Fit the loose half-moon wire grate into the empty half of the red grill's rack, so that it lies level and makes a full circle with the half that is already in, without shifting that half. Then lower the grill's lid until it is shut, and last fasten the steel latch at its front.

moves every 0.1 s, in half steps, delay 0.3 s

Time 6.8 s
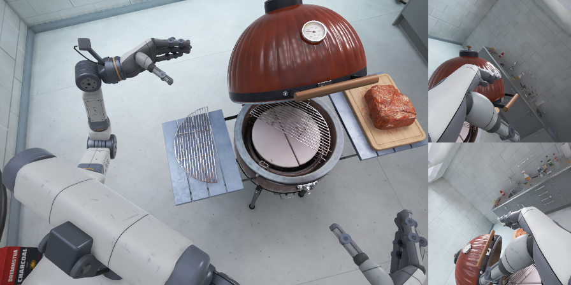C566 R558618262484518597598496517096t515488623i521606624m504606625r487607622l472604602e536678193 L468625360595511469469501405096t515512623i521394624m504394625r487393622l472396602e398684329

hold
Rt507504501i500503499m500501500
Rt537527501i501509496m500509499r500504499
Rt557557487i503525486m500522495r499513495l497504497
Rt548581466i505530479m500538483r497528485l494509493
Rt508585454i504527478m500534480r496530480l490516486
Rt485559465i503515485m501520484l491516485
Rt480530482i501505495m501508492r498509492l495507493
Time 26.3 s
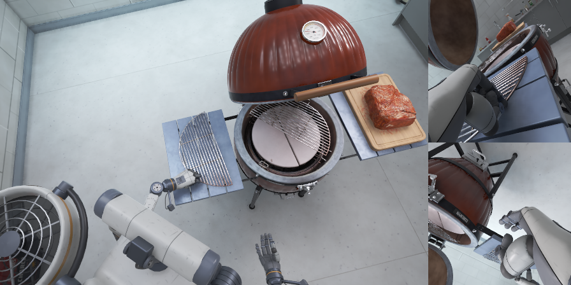C566 R539793267493491599499600509041t521544580i521600625m504599625r487601622l462622587e485754184 L458815335547586522423552463000t521456580i518458622m506456574r490460566l478462560e399767257

L492462514i499498500e454492518
L480472537i500501500e443494546
L472484555i500498501e445494563
L468494567i500498501e466498566
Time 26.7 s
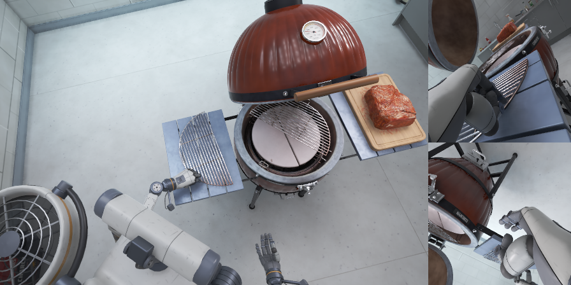C566 R539793267493491599499600509041t521544580i521600625m504599625r487601622l462622587e485754184 L458811335546586523423552463000t521456580i517452625m506456574r490460566l478462560e396766257

L467500568
L466504566
L472510555499500502500
L479516541
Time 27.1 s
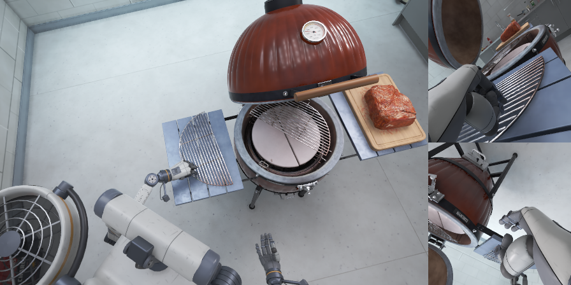C566 R539793267493491599499600509041t521544580i521600625m504599625r487601622l462622587e485754184 L453807346547586522423552463000t521456580i517452625m506456574r490460566l478462560e385765269

L488514521
L496506507
hold
hold
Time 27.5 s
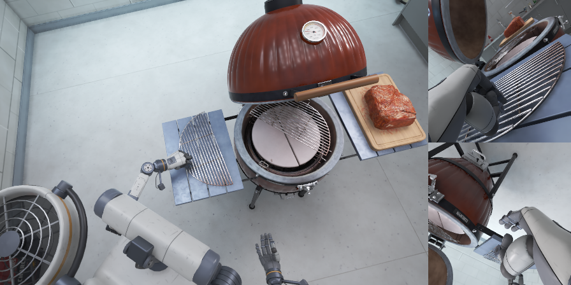C566 R539793267493491599499600509041t521544580i521600625m504599625r487601622l462622587e485754184 L446809358547586522423551463000t521456580i517452625m506456574r490460566l478462560e385766280

L500502500
L502506501
L502508501
L502508501
L503508502
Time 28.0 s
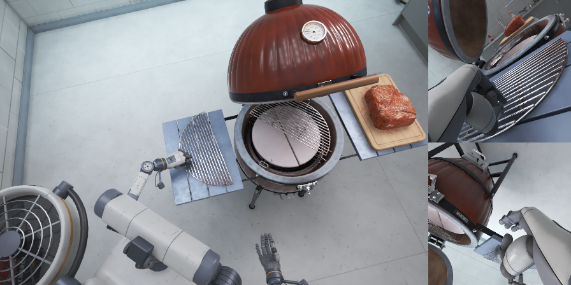C566 R539793267493491599499600509041t521544580i521600625m504599625r487601622l462622587e485754184 L446810359546586522423551463000t521456580i517452625m506456574r490460566l478462560e385766280

L503510502
L501510503
L500508500
L500508500
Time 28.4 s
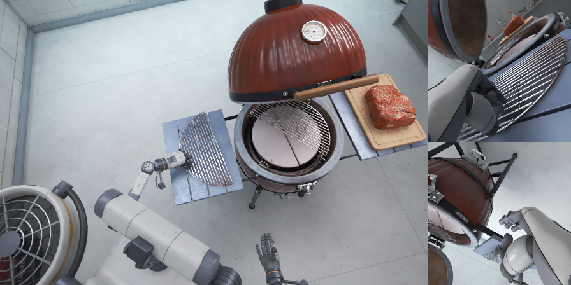C566 R539793267493491599499600509041t521544580i521600625m504599625r487601622l462622587e485754184 L447812359546586522423551463000t521456580i517452625m506456574r490460566l478462560e387767281

L500510500
L500500500i500501500
hold
hold
